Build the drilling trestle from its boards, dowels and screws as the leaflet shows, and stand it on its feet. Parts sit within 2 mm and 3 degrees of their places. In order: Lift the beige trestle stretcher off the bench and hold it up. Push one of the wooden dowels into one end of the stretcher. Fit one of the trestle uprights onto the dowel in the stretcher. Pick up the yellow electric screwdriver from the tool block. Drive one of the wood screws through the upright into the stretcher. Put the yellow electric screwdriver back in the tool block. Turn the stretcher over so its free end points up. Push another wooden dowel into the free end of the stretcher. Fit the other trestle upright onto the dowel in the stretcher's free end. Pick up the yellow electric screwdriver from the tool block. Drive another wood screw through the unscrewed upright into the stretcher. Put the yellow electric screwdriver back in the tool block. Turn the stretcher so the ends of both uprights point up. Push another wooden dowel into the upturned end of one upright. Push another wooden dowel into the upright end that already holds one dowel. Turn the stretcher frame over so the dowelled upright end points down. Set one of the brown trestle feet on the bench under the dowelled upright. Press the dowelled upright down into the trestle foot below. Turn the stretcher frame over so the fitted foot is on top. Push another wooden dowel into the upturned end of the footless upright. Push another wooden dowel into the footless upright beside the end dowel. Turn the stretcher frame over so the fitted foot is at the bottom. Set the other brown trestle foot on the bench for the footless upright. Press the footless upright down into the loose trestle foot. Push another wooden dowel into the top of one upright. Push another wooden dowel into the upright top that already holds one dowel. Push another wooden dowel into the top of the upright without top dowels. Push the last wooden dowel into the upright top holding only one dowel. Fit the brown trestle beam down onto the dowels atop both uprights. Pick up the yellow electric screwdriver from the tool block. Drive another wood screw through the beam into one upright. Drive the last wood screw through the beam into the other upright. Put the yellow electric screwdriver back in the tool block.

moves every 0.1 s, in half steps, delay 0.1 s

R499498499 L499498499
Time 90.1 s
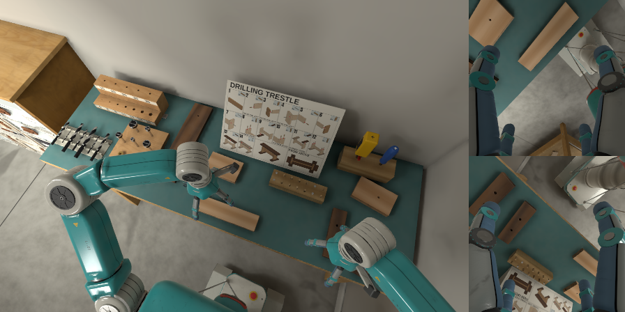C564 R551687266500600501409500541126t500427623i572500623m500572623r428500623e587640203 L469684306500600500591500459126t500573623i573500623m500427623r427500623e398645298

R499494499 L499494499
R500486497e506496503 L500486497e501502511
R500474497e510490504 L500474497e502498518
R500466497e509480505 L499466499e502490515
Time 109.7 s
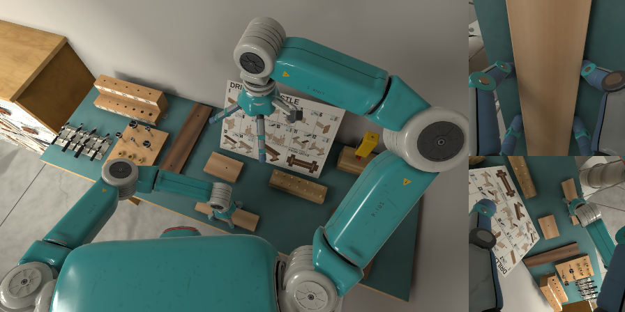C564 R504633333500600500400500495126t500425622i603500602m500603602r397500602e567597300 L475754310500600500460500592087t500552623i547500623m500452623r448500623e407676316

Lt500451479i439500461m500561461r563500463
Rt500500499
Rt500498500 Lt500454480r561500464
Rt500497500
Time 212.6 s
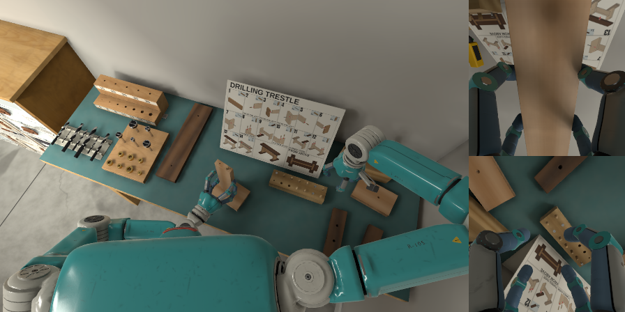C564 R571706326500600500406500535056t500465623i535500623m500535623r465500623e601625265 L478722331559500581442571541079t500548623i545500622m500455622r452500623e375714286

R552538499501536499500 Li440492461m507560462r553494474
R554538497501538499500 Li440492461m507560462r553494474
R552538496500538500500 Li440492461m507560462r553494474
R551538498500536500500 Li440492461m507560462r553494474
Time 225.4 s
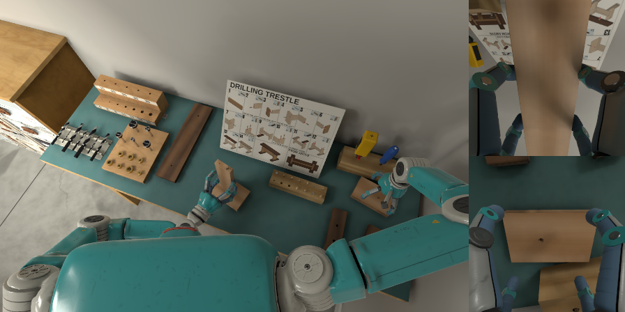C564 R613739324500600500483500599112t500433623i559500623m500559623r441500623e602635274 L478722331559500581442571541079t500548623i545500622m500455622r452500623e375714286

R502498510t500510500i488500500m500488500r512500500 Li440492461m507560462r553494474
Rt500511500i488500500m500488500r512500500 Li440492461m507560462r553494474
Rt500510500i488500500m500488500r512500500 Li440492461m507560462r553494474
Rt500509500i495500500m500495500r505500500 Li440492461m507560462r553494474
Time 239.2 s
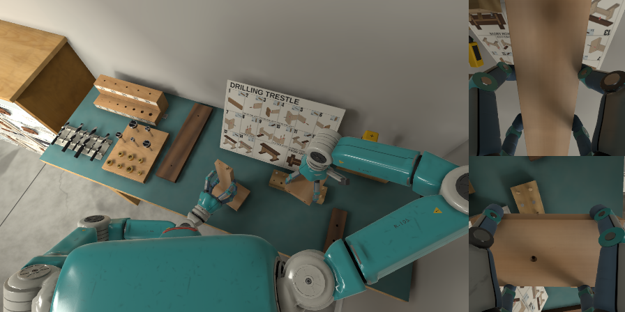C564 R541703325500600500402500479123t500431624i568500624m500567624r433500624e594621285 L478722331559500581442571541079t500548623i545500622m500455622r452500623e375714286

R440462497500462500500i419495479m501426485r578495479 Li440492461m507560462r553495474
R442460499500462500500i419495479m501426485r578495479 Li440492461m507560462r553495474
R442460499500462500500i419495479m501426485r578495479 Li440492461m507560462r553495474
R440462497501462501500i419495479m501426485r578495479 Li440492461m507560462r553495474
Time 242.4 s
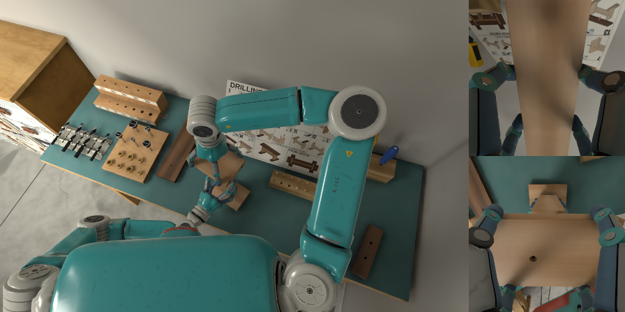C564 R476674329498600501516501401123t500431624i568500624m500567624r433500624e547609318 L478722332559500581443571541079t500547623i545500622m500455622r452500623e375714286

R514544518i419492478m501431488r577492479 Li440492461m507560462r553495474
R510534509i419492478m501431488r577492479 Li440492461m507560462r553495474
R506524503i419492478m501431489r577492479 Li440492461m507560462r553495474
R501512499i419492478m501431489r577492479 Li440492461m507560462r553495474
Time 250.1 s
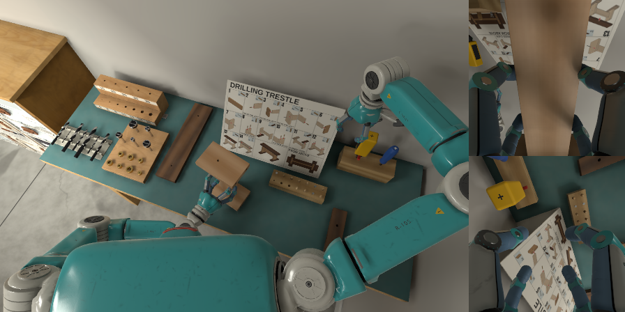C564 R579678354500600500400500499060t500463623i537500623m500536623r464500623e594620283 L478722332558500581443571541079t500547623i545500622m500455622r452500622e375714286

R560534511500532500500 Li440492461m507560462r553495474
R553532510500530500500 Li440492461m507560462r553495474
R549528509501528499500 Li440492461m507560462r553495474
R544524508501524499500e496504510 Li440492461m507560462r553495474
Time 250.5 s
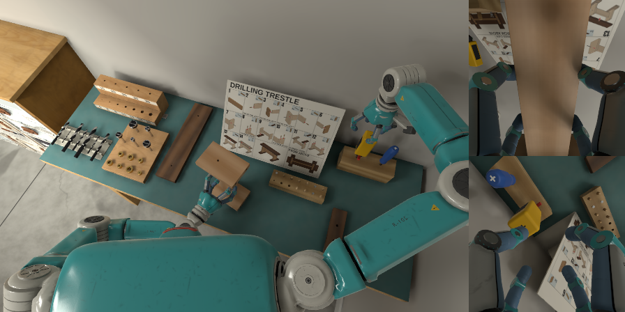C564 R592686357500600500403500524060t500463623i537500623m500536623r464500623e594623285 L478722332558500581443571541079t500547623i545500622m500455622r452500622e375714286

R537520507500522500500 Li440492461m507560462r553495474
R526512504500516500500 Li440492461m507560462r553495474
R517508502501508499500 Li440492461m507560462r553495474
R508502500501504499500 Li440492461m507560462r553495474
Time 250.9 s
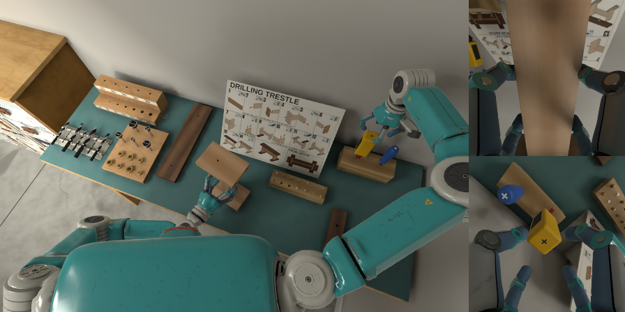C564 R599690358500600500407500537060t500463623i537500623m500536623r464500623e593624287 L478722332558500581443571541079t500547623i545500622m500455622r452500622e375714286

R503500500500502500500 Li440492461m507560462r553495474
Li440492461m507560462r553495474
Li440492461m507560462r553495474
R500496497 Li440492461m507560462r553495474
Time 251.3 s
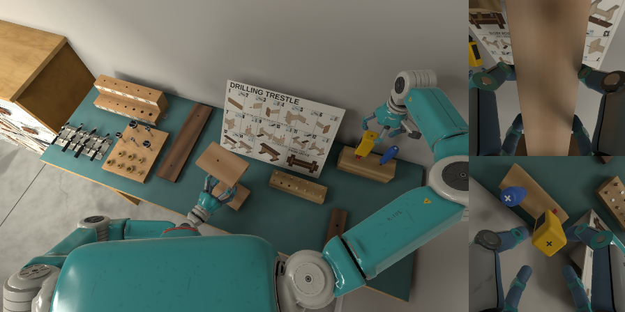C564 R600691359500600500408500538060t500463623i537500623m500536623r464500623e593624288 L478722332558500581443571541079t500547623i545500622m500455622r452500622e375714286

Li440492461m507560462r553495474
R499502499 Li440492461m507560462r553495474
R496512502 Li440492461m507560462r553495474
R494526503 Li440492461m507560462r553495474
R494538503 Li440492461m507560462r553495474
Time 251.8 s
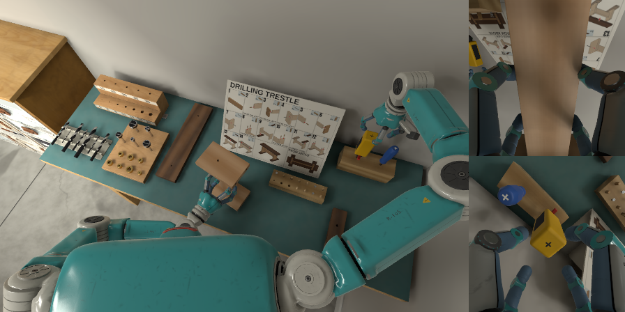C564 R599694359500600500408500538060t500463623i537500623m500536623r464500623e593625289 L478722332558500581443571541079t500547623i545500622m500455622r452500622e375714286

R496544502 Li440492461m507560462r553495474
R497546500 Li440492461m507560462r553495474
R499544499 Li440492461m507560462r553495474
R500544497 Li440492461m507560462r553495474
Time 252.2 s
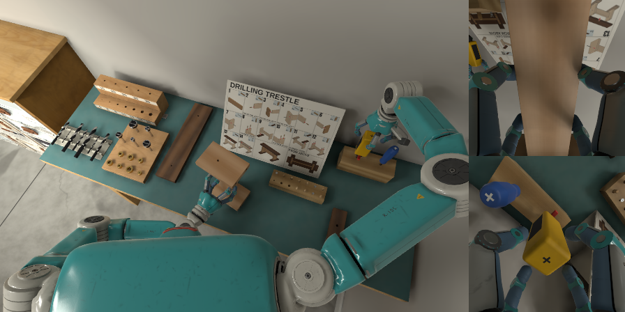C564 R598705360500600500408500538060t500463623i537500623m500536623r464500623e593629291 L478722332558500581443572541079t500547623i545500622m500455622r452500622e375714286

R500544497 Li440492461m507560462r553495474
R501540499 Li440492461m507560462r553495474
R501532499 Li440492461m507560462r553495474
R500522497 Li440492461m507560462r553495474
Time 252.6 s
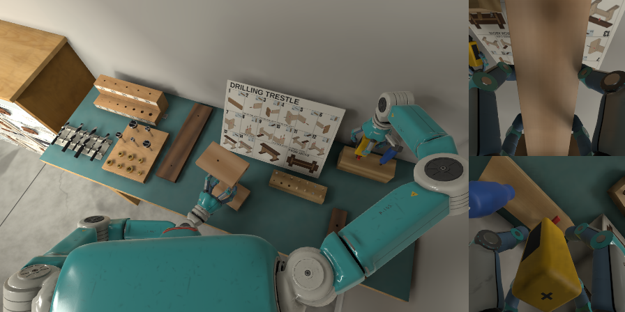C564 R598714360500600500408500538060t500463623i537500623m500536623r464500623e592633293 L478722332558500581443572541079t500547623i545500622m500455622r452500622e375714286

R499510499 Li440492461m507560462r553495474
Li440492461m507560462r553495474
Li440492461m507560462r553495474
Li440492461m507560462r553495474
Rt500501500i499500500m500499500r501500500 Li440492461m507560462r553495474
Rt500506500i495500500m500495500r505500500 Li440492461m507560462r553495474
Li440492461m507560462r553495474
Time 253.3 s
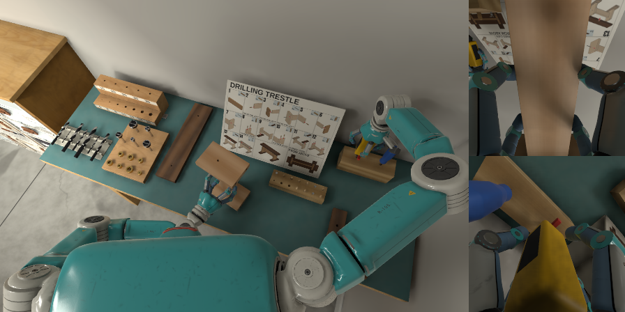C564 R598716360500600500408500538059t500464623i536500623m500536623r464500623e592634293 L478722332558500581443571541079t500547623i545500622m500455622r452500622e375714286

Rt500506500i495500500m500495500r505500500 Li440492461m507560462r553495474
Rt500506500i495500500m500495500r505500500 Li440492461m507560462r553495474
Rt500506500i495500500m500495500r505500500 Li440492461m507560462r553495474
Rt500506500i495500500m500494500r505500500 Li440492461m507560462r553495474
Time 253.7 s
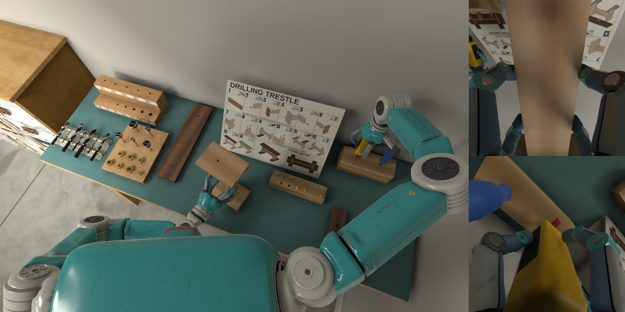C564 R598716360500600500408500538046t500471624i531500623m500530623r470500623e592634293 L478722332558500581443571541079t500547623i545500622m500455622r452500622e375714286

Rt500500499i495500500m500494500r505500500 Li440492461m507560462r553495474
Ri495500500m500494500r505500500 Li440492461m507560462r553495474
Rt500499499i495500500m500494500r505500500 Li440492461m507560462r553495474
Rt500513496i486500494m500486494r515500494 Li440492461m507560462r553495474
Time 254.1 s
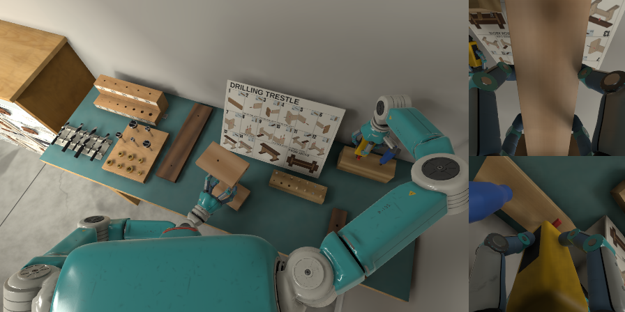C564 R598716360500600500408500538040t500471623i526500624m500525624r474500624e592634293 L478722332558500581443572541079t500547623i545500622m500455622r452500622e375714286

Rt500530485i464500476m500464475r537500476 Li440492461m507560462r553495474
Rt500540471i452500454m500453452r548500453 Li440492461m507560462r553495474
Rt500541467i451500449m500452447r549500448 Li441492461m507560462r553495474
Ri452500451m500452449r548500450 Li440492461m507560462r553495474
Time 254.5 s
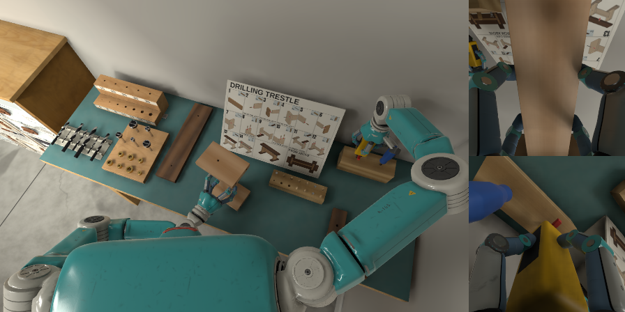C564 R598716360500600500408500538035t500475622i524500622m500523622r476500622e592634293 L478722332558500581443571541079t500547623i545500622m500455622r452500622e375714286

R500492497t500540468 Li441492461m507560462r553495474
R500486497 Li441492461m507560462r553495474
R500474500 Li441492461m507560462r553495474
R500464500 Li441492461m507560462r553495474
R500452497 Li441492461m507560462r553495474
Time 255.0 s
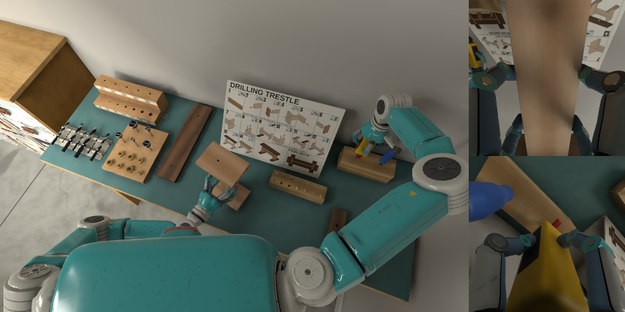C564 R598714360500600500408500538034t500475622i524500622m500523622r476500622e593633293 L478722332558500581443572541079t500547623i545500622m500455622r452500622e375714286

R500446497 Li441492461m507560462r553495474
R500444497 Li441492461m507560462r553495474
R499444499 Li441492461m507560462r553495474
R500450500 Li441492461m507560462r553495474
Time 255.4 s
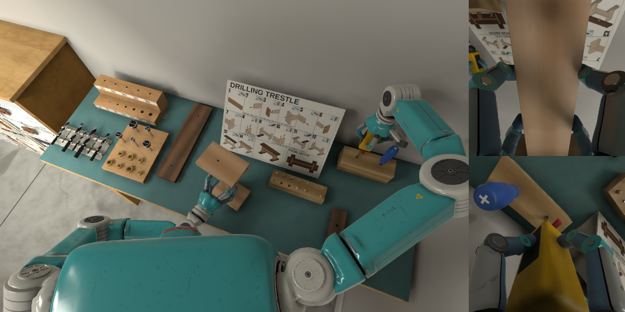C564 R598702360500600500408500538034t500475622i524500622m500523622r476500622e593628290 L478722332558500581443572541079t500547623i545500622m500455622r452500622e375714286

R501458499 Li441492461m507560462r553495474
R490470488500494500500 Li441492461m507560462r553495474
R472484472500484500500 Li441492461m507560462r553495474
R461492462501478501500 Li441492461m507560462r553495474
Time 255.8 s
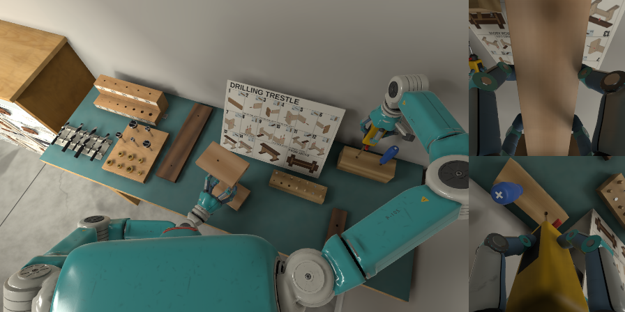C564 R597695358500600500406500535034t500475622i524500622m500523622r476500622e594626286 L478722332558500581443572541079t500547623i545500622m500455622r452500622e375714286

R458492460501478501500 Li441492461m507560462r553495474
R451494456500474500500 Li441492461m507560462r553495474
R439498448500468500500e510486466 Li441492461m507560462r553495474
R428498445500466500500 Li441492461m507560462r553495474
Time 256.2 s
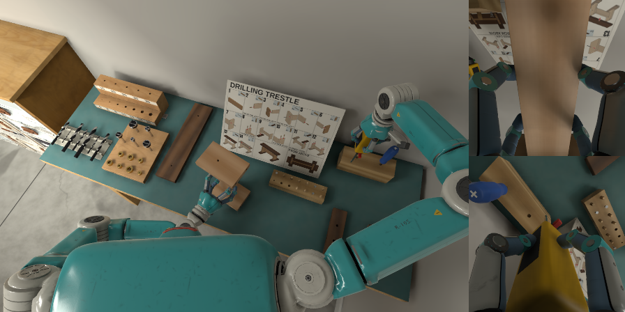C564 R588695351500600500402500520034t500475622i524500622m500523622r476500622e597624280 L478722332558500581443571541079t500547623i545500622m500455622r452500622e375714286

R425498448500466500500 Li441492461m507560462r553495474
R423500457499464501500 Li441492461m507560462r553495474
R419500467499464501500 Li441492461m507560462r553495474
R415498477500466500500 Li441492461m507560462r553495474
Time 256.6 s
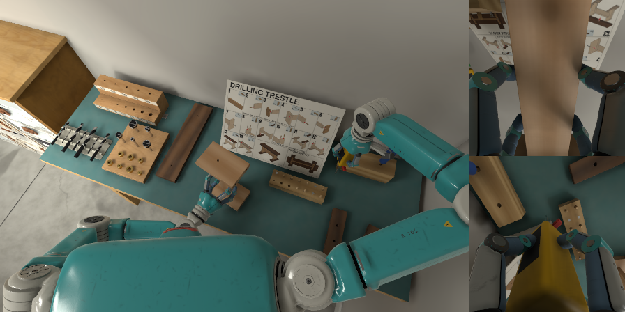C564 R570696339500600500401500489034t500475622i524500622m500523622r476500622e598622276 L478722332558500581443571541079t500547623i545500622m500455622r452500622e375714286

R416498486500466500500 Li441492461m507560462r553495474
R419500497499468501500 Li441492461m507560462r553495474
R418500507499468501500 Li441492461m507560462r553495474
R417500514500466500500e465490563 Li441492461m507560462r553495474
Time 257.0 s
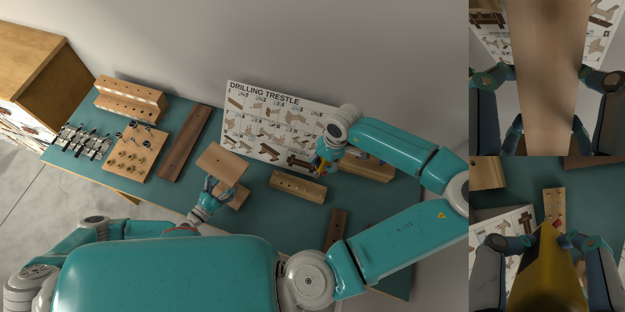C564 R553696337500600500405500467034t500475622i524500622m500523622r476500622e595622282 L478722332558500581443571541079t500547623i545500622m500455622r452500622e375714286

R416498521501464501500e456488566 Li441492461m507560462r553495474
R418498528501464501500i452501452r548501451 Li441492461m507560462r553495474
R421502531500466500500 Li441492461m507560462r553495474
R431506529500472500500 Li441492461m507560462r553495474
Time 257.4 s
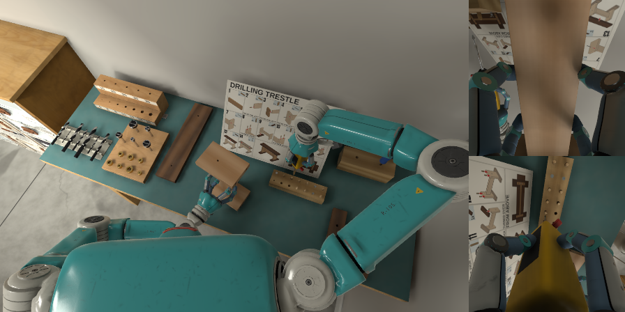C564 R533698343500600500419500441034t500475622i524500622m500523622r476500622e583621300 L478722332558500581443572541079t500547623i545500622m500455622r452500622e375714286

R446510521500478500500 Li441492461m507560462r553495474
R467512513501484501500 Li441492461m507560462r553495474
R485510505t500540468i452501452r548501451 Li441492461m507560462r553495474
R497504500i452501452r548501451 Li441492461m507560462r553495474
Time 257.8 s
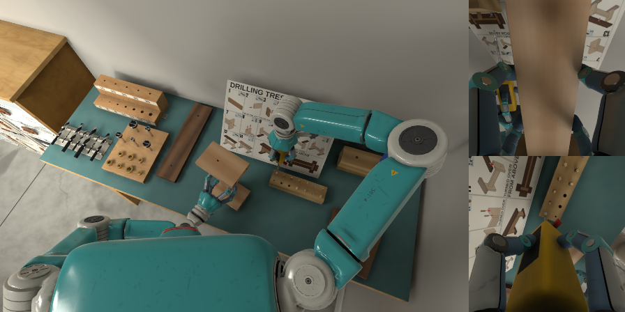C564 R523700347500600500429500430034t500475622i524500622m500523622r476500622e578622306 L478722332558500581443572541079t500547623i545500622m500455622r452500622e375714286

R500500497500500500500i452501452r548501451 Li441492461m507560462r553495474
R500496497i452501452r548501451 Li441492461m507560462r553495474
Ri452501452r548501451 Li441492461m507560462r553495474
Ri452502452r548501451 Li441492461m507560462r553495474
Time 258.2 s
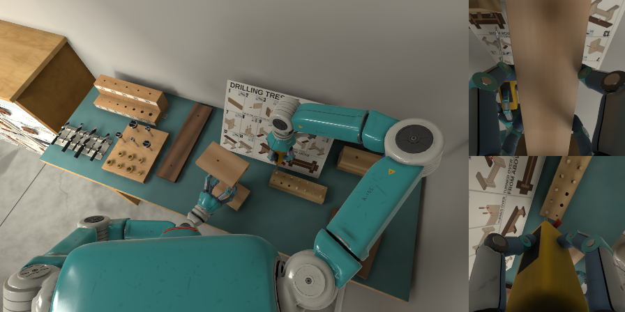C564 R522702348499600500429500429034t500475622i524500622m500523622r476500622e577623307 L478722332558500581443572541079t500547623i545500622m500455622r452500622e375714286

R501498499i452502452r548502451 Li441492461m507560462r553495474
R501506496i452502452r548502451 Li441492461m507560462r553495474
R503510494i452502452r548502451 Li441492461m507560462r553495474
R503510494i452502452r548502451 Li441492461m507560462r553495474
R501508496i452502452r548502451 Li441492461m507560462r553495474
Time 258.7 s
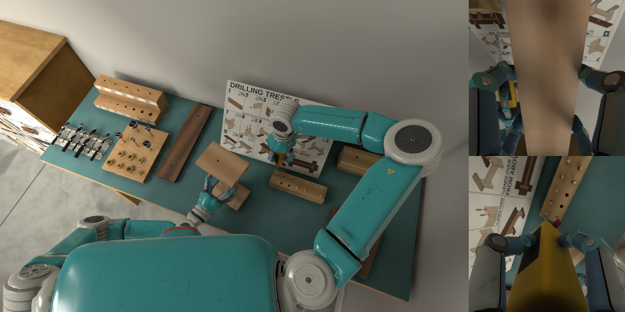C564 R523704347500600500429500429034t500475622i524500622m500523622r476500622e578624307 L478722332558500581443572541079t500547623i545500622m500455622r452500622e375714286

R500506497i452502452r548502452 Li441492461m507560462r553495474
R500504497i452502452r548502451 Li441492461m507560462r553495474
R501504499i452502452r548502451 Li441492461m507560462r553495474
R501504499i452502452r548502451 Li441492461m507560462r553495474
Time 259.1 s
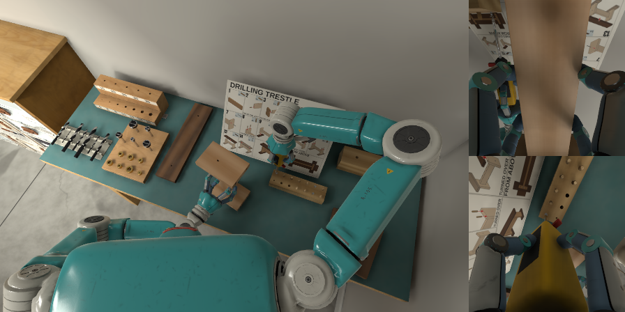C564 R523706347499600500429500429034t500475622i524500622m500523622r476500622e578625308 L478722332558500581443572541079t500547623i545500622m500455622r452500622e375714286

R500506497i452502452r548502451 Li441492461m507560462r553495474
Ri452502452r548502451 Li441492461m507560462r553495474
Ri452502452r548502451 Li441492461m507560462r553495474
Ri452502453r548502452 Li441492461m507560462r553495474
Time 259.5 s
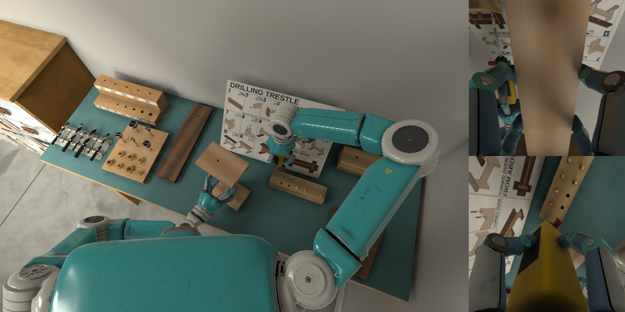C564 R523707347500600500429500429034t500475622i524500622m500523622r476500622e577625308 L478722332558500581443571541079t500547623i545500622m500455622r452500622e375714286

R501504499i452502453r548502452 Li441492461m507560462r553495474
Ri452502453r548502452 Li441492461m507560462r553495474
Ri452502453r548502452 Li441492461m507560462r553495474
Ri452502453r548502452 Li441492461m507560462r553495474
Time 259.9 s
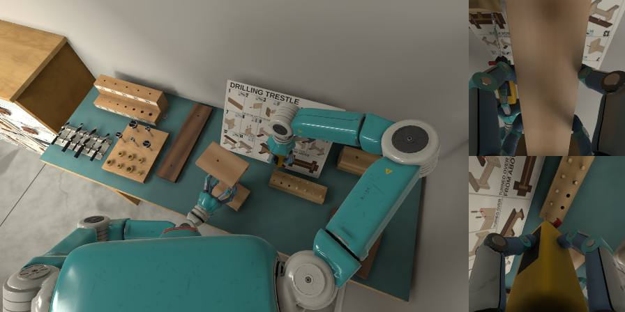C564 R523707347500600500429500429034t500475622i524500622m500523622r476500622e577625308 L478722332558500581443571541079t500547623i545500622m500455622r452500622e375714286

Ri452502453r548502452 Li441492461m507560462r553495474
Ri452502453r548502452 Li441492461m507560462r553495474
Ri452502453r548502452 Li441492461m507560462r553495474
Ri452502453r548502452 Li441492461m507560462r553495474
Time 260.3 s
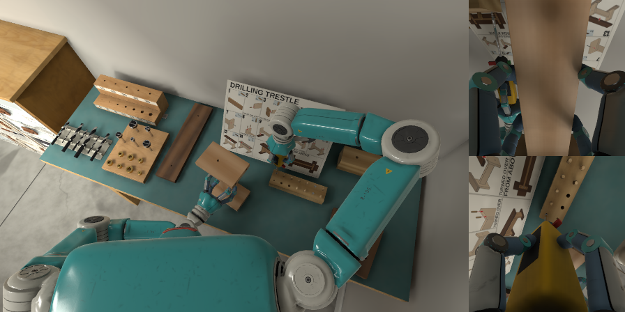C564 R523707347500600500429500429034t500475622i524500622m500523622r476500622e577625308 L478722332558500581443571541079t500547623i545500622m500455622r452500622e375714286

Ri452502453r548502452 Li441492461m507560462r553495474
Ri452502453r548502452 Li441492461m507560462r553495474
R501504496i452502453r548502452 Li441492461m507560462r553495474
Ri452502453r548502452 Li441492461m507560462r553495474
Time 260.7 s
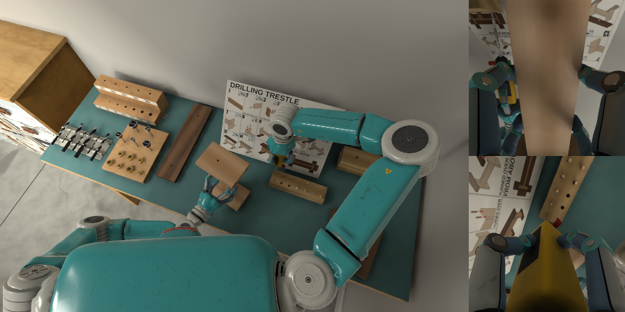C564 R523707347500600500429500429034t500475622i524500622m500523622r476500622e577625308 L478722332558500581443571541079t500547623i545500622m500455622r452500622e375714286

Ri452502453m500452449r548502452 Li441492461m507560462r553495474
Rt500539468i452502453r548502452 Li441492461m507560462r553495474
Ri452502453r548502452 Li441492461m507560462r553495474
Ri452502453r548502452 Li441492461m507560462r553495474
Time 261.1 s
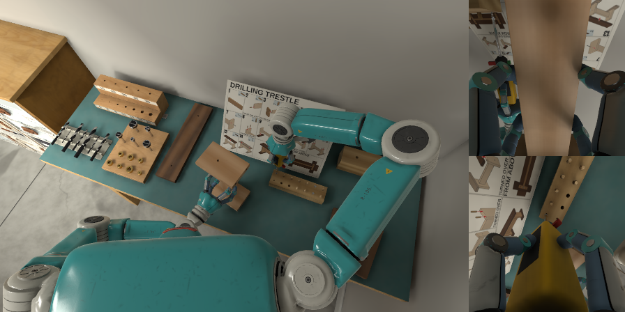C564 R523707347500600500429500429034t500475621i524500622m500523622r476500622e577625308 L478722332558500581443571541079t500547623i545500622m500455622r452500622e375714286

Ri452502453r548502452 Li441492461m507560462r553495474
Ri452502453r548502452 Li441492461m507560462r553495474
Ri452502453r548502452 Li441492461m507560462r553495474
Ri452502453r548502452 Li441492461m507560462r553495474
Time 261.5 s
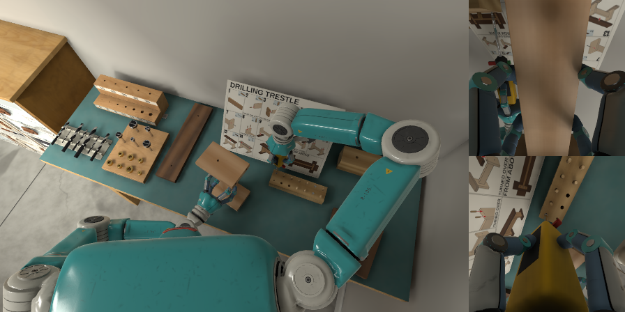C564 R523707347499600500429500429034t500475621i524500622m500523622r476500622e577625308 L478722332558500581443571541079t500547623i545500622m500455622r452500622e375714286

Rt500539469i452502453r548502452 Li441492461m507560462r553495474
Ri452502453r548502452 Li441492461m507560462r553495474
Ri452502453r548502452 Li441492461m507560462r553495474
Ri452502453r548502452 Li441492461m507560462r553495474
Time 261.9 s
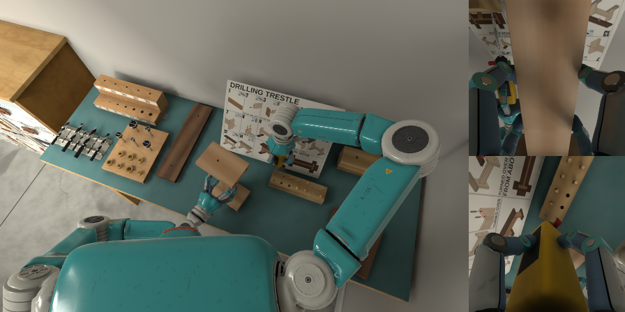C564 R523707347499600500429500429034t500475621i524500622m500523622r476500622e577625308 L478722332558500581443571541079t500547623i545500622m500455622r452500622e375714286

Ri452502453r548502452 Li441492461m507560462r553495474
Ri452502453m500452448r548502452 Li441492461m507560462r553495474
Ri452502453r548502452 Li441492461m507560462r553495474
Ri452502453r548502452 Li441492461m507560462r553495474
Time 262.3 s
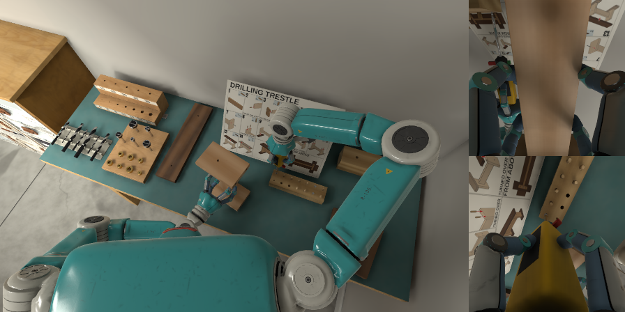C564 R523707347499600500429500429034t500475621i524500622m500523622r476500622e577625308 L478722332558500581443571541079t500547623i545500622m500455622r452500622e375714286

Ri452502453r548502452 Li441492461m507560462r553495474
Ri452503453r548502452 Li441492461m507560462r553495474
Ri452503453r548502452 Li441492461m507560462r553495474
Ri452503453r548502452 Li441492461m507560462r553495474
